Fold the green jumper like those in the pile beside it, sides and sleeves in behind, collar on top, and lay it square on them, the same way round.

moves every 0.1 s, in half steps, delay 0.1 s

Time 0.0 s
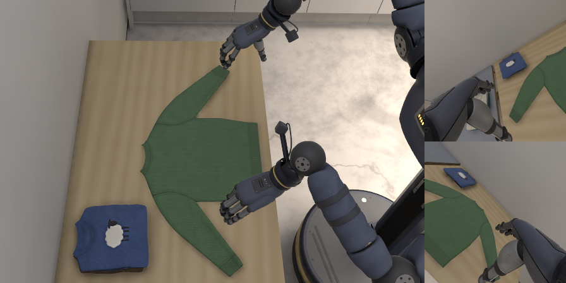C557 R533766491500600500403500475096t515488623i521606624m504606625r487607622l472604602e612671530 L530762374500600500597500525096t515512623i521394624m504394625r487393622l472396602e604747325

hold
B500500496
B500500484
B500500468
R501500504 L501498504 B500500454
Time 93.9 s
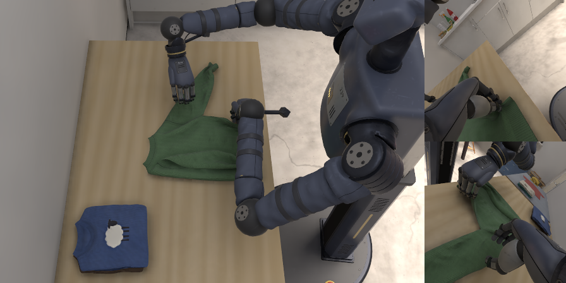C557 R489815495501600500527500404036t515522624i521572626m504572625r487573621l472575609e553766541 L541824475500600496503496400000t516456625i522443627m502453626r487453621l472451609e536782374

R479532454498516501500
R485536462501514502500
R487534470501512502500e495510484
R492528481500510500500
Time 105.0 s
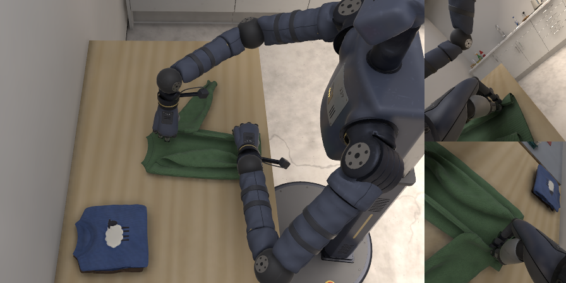C557 R480824466499592538491538408000t511541624i518551626m504554627r487547621l472549609e540767520 L541824461499589546496546411000t516456625i522443627m502453626r487453621l472451609e546778340

R501504490503500501500 L501504497503502501500
R501504490503500501500 L501504497503502501500
R501502490503500501500 L499504498503500501500
R499502491503502501500 L500502500503500501500
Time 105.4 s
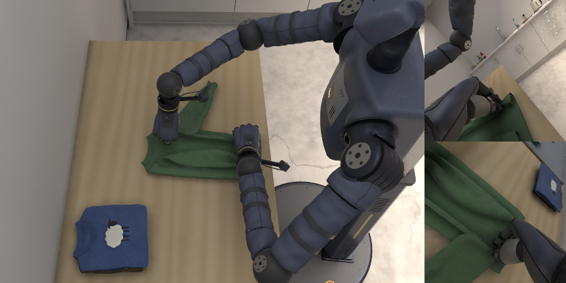C557 R480825464499592540491540409000t511541624i518551626m504554627r487547621l472549609e539767518 L541825460499588548495548412000t516456625i522443627m502453626r487453621l472451609e545777339

L502502499503500501500
R501500497
hold
hold
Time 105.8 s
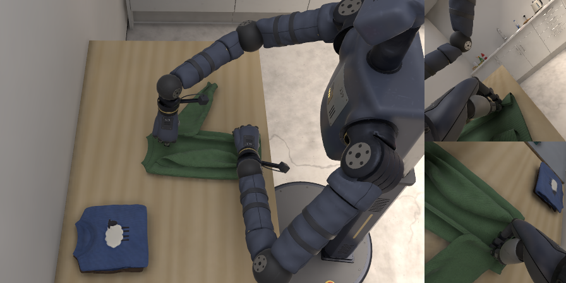C557 R480825463499591541490540409000t511541624i518551626m504554627r487547621l472549609e539767517 L541825460499587549495549413000t516456625i522443627m502453626r487453621l472451609e545777339

Rt507526489 L502498499t502471487m503507495
R500498500498500501500t506517493i502490496m500494496r500504501l499504501 L501496497t501481492i498513495m502502497r500496501l499496500
R502496499t505500498i502503499m500504498r500511501l499510501 L501496494497500499500t499502498i499501498m501491499r500489501l499490500
R501496497497500499500t504488500i502512500m500511499r500515501l500517500 L500496493t499512499i499493498m500488500r500485501l500485500
R499496496497500499500t504486501i500514500m500510499r501510500l500514500 L501498490496500501500t499516499i499489499m501484500r501489500l500487500
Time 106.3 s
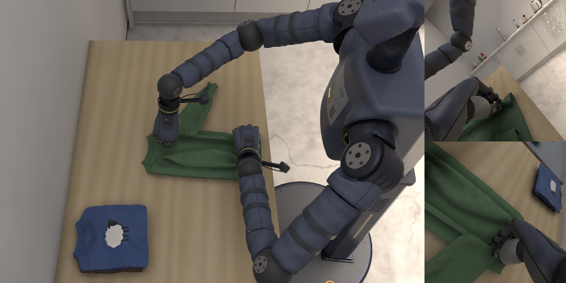C557 R480824463499592539490539408003t513539623i521555625m504559626r487557622l471558610e539767518 L541824459499588548495548412000t516458624i522442626m504445625r487443622l471442609e545776338

R500494493496500501500t503486501i500513499r500508499l501507499 L500498488493500500500t499517500i499491499m501487500r500492499l500492500
R502494492t501494501i500505500r500505499l501504499 L500498488494500499500t499509500i499497499m500494499r500495499l501495500
R501494494497500499500t500499500 L500498488494500499500t500503501i500501500m500499500
R500494493497500499500i500499500 L500498488493500500500t500499500
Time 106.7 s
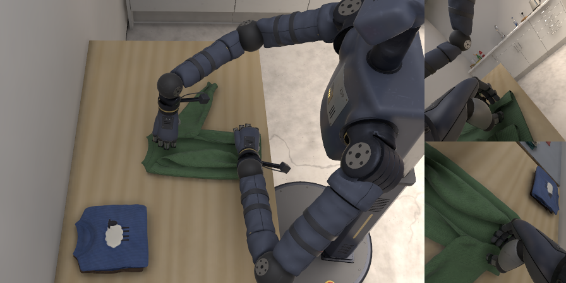C557 R480823461499593537490537408024t516527624i521567626m504566626r487565621l472567609e539768518 L541824457499590544495544410024t515473624i521434625m504434625r487435621l472433609e546775336

R500492493497500499500 L501496490494500502500m500501500
R501490494496500501500i500499500 L501494490494500502500
R501490494496500501500 L501494490493500500500
R501490497496500501500 L502492492493500500500
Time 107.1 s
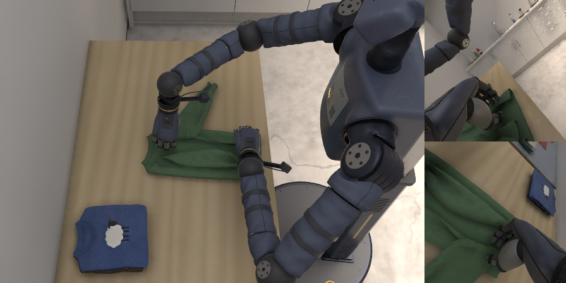C557 R480821460499594534490534407023t515528624i521566625m504566626r487566621l472568609e539767518 L541823454499592539495539408022t515471624i521434626m504435625r487434621l473432609e546775335

R501488497496500501500 L500492493494500499500
R501488497497500499500 L500494493494500499500
R501490497497500499500 L499492496494500499500
R499492498
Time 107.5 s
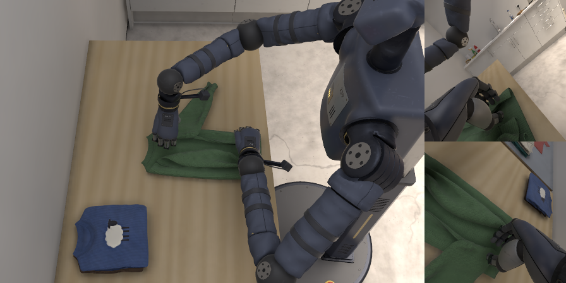C557 R480819459499595532490532406023t515528624i521565626m504566626r487566621l472568609e539767519 L541821452499594535495535406022t515471624i521434626m504435625r487434621l473432609e546774335

R500496500 L502496499498500501500
hold
hold
hold
R501488502496496498500t500492500i500509500m500508500r500509500l500509500 L499490498496498498500t500509500i500492500m500491500r500491500l500491500
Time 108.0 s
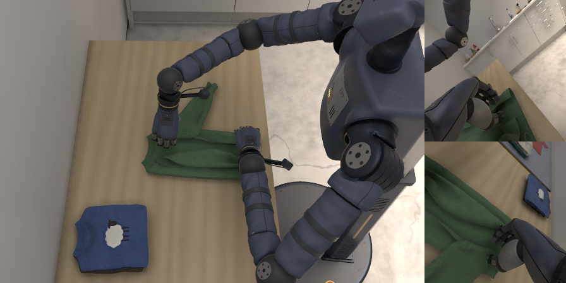C557 R480818459499595532490531406023t515528624i521565626m504566626r487566621l472568609e539767519 L542821452499594534495534406022t515471624i521434626m504435625r487434621l473432609e546774335

R501474504493494497500t500483500i500517500m500517500r500515500l500517501 L498478494493494497500i500491500
R502466511490494499500t500483500i500517500m500517500r500513501l500517500 L495466482492492498500
R505464516489492498500r500511500e503486527 L492458469491490497500
R509468521488490496500 L488454460489488495500
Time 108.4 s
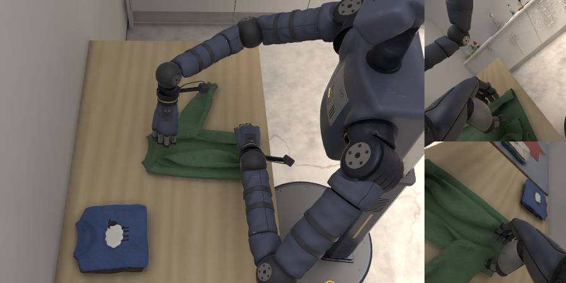C557 R481813460499597526495526404055t515513624i521582626m504582626r487580622l472585609e539765522 L541815449499596529500529404039t515480624i521426626m504426625r487426621l473423609e547772332

R509474525488488496500 L485452452489486495500
R513484530488482496500 L479458447492480496500
R516490535491476497500r500501500 L477464443494474494500
R520494537491476497500 L476466442494474494500
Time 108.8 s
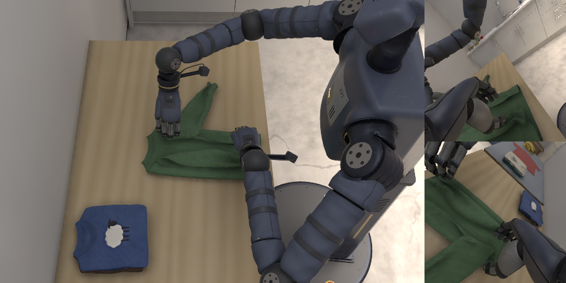C557 R483808466499599517507517402059t515510624i521584626m504584626r487584622l472586609e542764528 L537806438499597523514523404040t515480624i521425626m504426625r487425621l473423609e550765323

R520496542492480498500 L474468438495478496500
R522496545493482497500 L470470436495480496500
R522496545493482497500 L469472434495480496500
R522496545493482497500 L469474434497480495500
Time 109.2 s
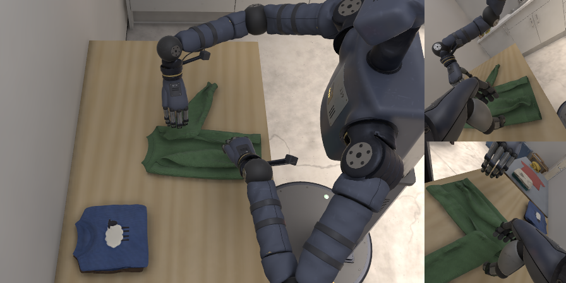C557 R488807475498599511523511403059t515510624i521584626m504584626r487585622l472586609e546764534 L531799424499598519531519407040t515480624i521425626m504426625r487425621l473423609e556755313

R524498547493482497500 L469476434497480495500
R524498547493482497500 L467476435496480498500
R525498548493480497500 L466478434496480498500
R523498549492480498500 L466482434497478495500
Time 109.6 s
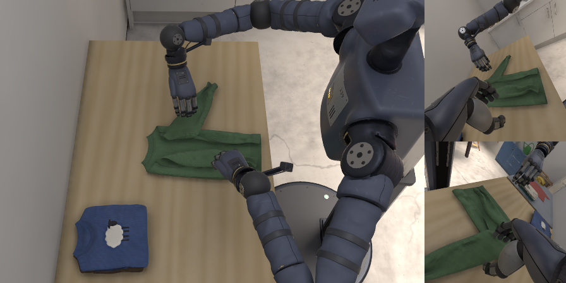C557 R493806485499600505536505407059t515510624i521584626m504584626r487585622l472586609e550763540 L524793409499599517546515412040t515480624i521425626m504426625r487425621l473423609e565743305

R523500549491478497500 L463486433497476495500
R526502550495476496500 L463492433497474495500
R529504551498474497500 L462496434497474495500
R531510551499472498500 L460500433498474497500
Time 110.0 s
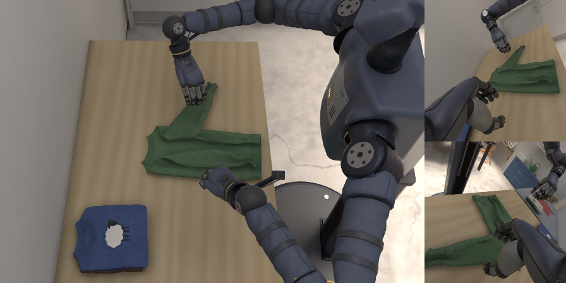C557 R498806496500600500552500415059t515510624i521584626m504584626r487585622l472586609e554762545 L516791395500599514562511422040t515480624i521425626m504426625r487425621l473423609e572735300

R531518551500472500500 L460500433499472496500
R531526551500470500500 L460500435499470496500
R530532550500470500500 L460500440499470496500
R526534543500472500500e513494513 L464500449499472496500
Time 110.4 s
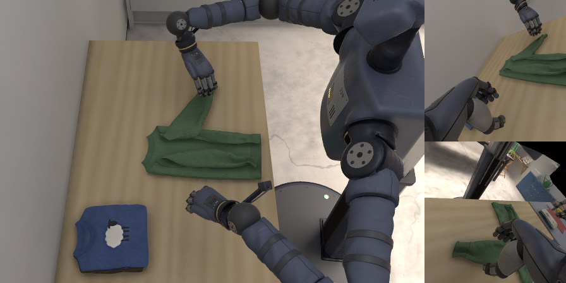C557 R505811507500600499570499429059t515510624i521584626m504584626r487585622l472586609e558762549 L507791380500599514578509438040t515480624i521425626m504426625r487425621l473423609e578730299

R523532538502476499500e509488513 L468500459499476498500
R518524527502482499500e505488511 L477500472499482498500
R513518516500488500500e503490508 L485500484499488498500
R504508507 L493500493500494500500
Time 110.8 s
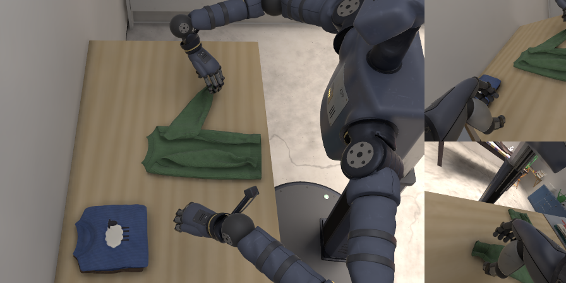C557 R510817514500600499581499441059t515510624i521584626m504584626r487585622l472586609e560760551 L501791372500599514587507451040t515480624i521425626m504426625r487425621l473423609e578729299

R501502502
hold
hold
R500504500 L500500500
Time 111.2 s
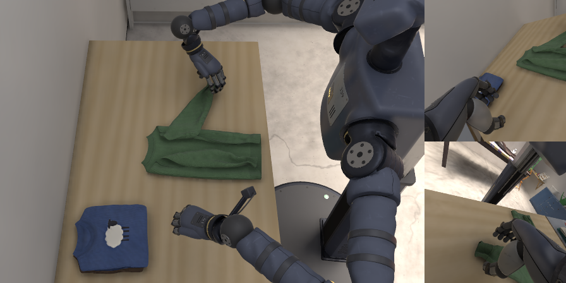C557 R510818515500600499581499442059t515510624i521584626m504584626r487585622l472586609e560760551 L500791371500599514588507453040t515480624i521425626m504426625r487425621l473423609e578729299

R499508498500498500500
R499514496
R499518496503498501500
R499520496503498501500
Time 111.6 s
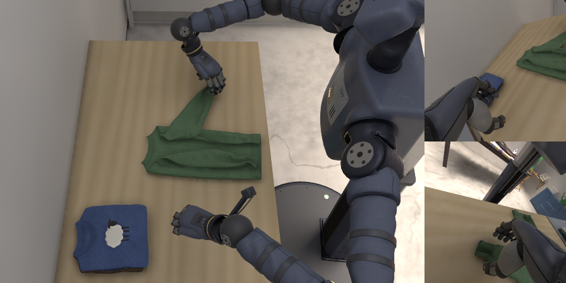C557 R510821514500600500582500443059t515510624i521584626m504584626r487585622l472586609e559761550 L500791371500599514588507453040t515480624i521425626m504426625r487425621l473423609e578729299

R501522494500498500500
R501522494500498500500
R499520496500496500500
R499514496
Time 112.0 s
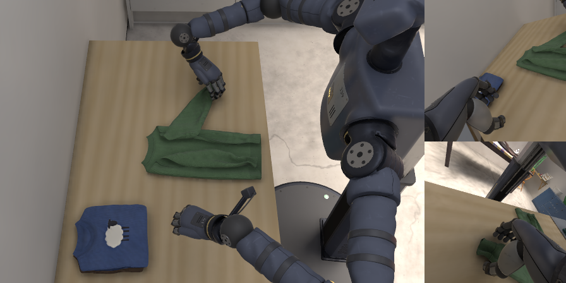C557 R510825513500600500583500445059t515510624i521584626m504584626r487585622l472586609e558763548 L500791371500599514588507453040t515480624i521425626m504426625r487425621l473423609e578729299

R499510496
hold
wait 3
R500502500
hold
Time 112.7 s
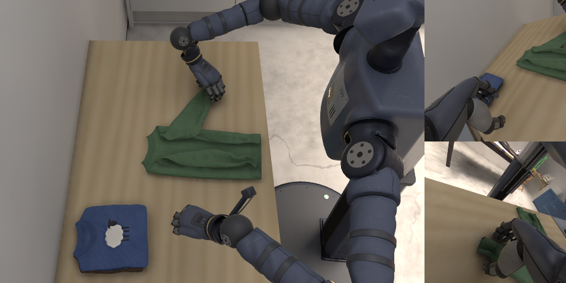C557 R510827512500600500584500445059t515510624i521584626m504584626r487585622l472586609e558763548 L500791371500599514588507453040t515480624i521425626m504426625r487425621l473423609e578729299

hold
hold
R501502502
hold
R500502500
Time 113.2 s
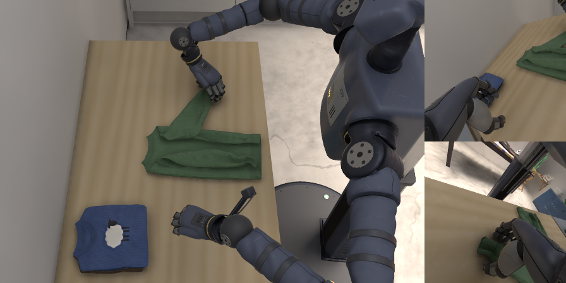C557 R510827513500600500584500445059t515510624i521584626m504584626r487585622l472586609e558763548 L500791371500599514588507453040t515480624i521425626m504426625r487425621l473423609e578729299

hold
R500502500
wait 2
Rt500505500i500496500m500496500r500496500l500495500
Rt500506500i500495500m500495500r500495500l500494500
Rm500495500r500495500l500494500
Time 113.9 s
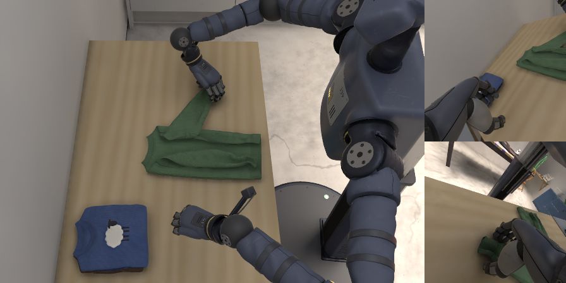C557 R510828513500600500584500445053t515513624i521581626m504581626r487582622l472582609e558764548 L500791371500599514588507453040t515480624i521425626m504426625r487425621l473423609e578729299

Rt500504500i500495500m500495500r500495500l500494500
Rt500504500i500495500m500495500r500495500l500494500
Ri500494500m500495500r500495500l500494500
Rt500504500i500494500m500495500r500495500l500494500
